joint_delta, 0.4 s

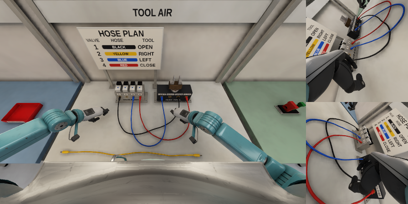R joints 5 39 -37 126 16 -59 0, 372 -149 89, 25 -12 -96, 67 74 8, 12, tips 18 28 106, 17 66 107, 6 44 74. L joints -4 68 -25 119 45 -31 -11, 379 304 90, 25 11 -96, -65 76 -8, 11, tips 17 -28 106, 17 -66 108, 6 -43 74. Torso joints 410. Base. Head 0 55. Camera 109 0 635, 57 0 -82, 0 -100 0

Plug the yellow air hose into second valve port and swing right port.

R316486557589303447649499t500501499i501500500m500500500 L130486797550310523719501t500500500i500500500m500500500 B500500500
